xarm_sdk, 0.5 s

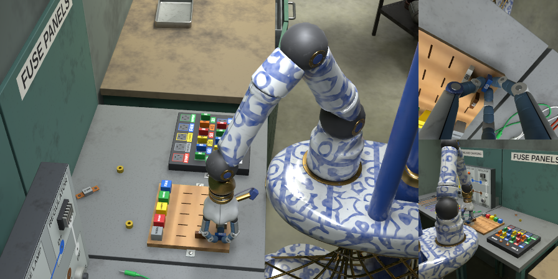R 322 242 36, -1 1 -100, -12 99 1, 12, tips 0 -14 147, 11 8 148, -12 8 147. Base. Camera 181 1155 1212, 14 -72 -68, -98 -20 1
arm.set_servo_cartesian([321.6, 242.4, 35.5, 179.4, -0.5, -173.2])
arm.set_gripper_position(75)
arm.move_thumb(0.0, -14.3, 147.3)
arm.move_index(11.3, 7.6, 147.6)
arm.move_middle(-12.4, 8.2, 146.8)
base.move(0.0, 0.0, 0.0)

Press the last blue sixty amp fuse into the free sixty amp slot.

arm.set_servo_cartesian([321.9, 242.0, 54.5, 179.4, -0.5, -173.2])
arm.set_gripper_position(2)
arm.move_thumb(0.0, 7.1, 133.1)
arm.move_index(-15.6, -8.8, 125.6)
arm.move_middle(14.4, -8.6, 126.3)
base.move(0.0, -0.1, 0.0)
